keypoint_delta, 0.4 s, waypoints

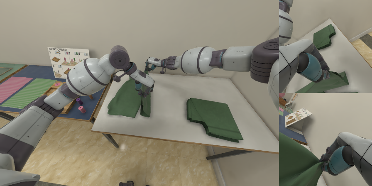R 72 505 726, -35 87 35, -67 -49 56, 0, tips 19 46 154, 35 60 154, 5 61 153. L 27 426 353, -1 100 1, -100 -1 4, 0, tips 19 -44 154, 26 -62 154, 6 -62 154. Base. Camera 662, 0 76 65, 100 0 0

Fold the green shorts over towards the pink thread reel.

R459504507512506492508503500t505529489i494484493m501493497 L439512505500499500500499499t506468488i503519492m500507496 B500500500
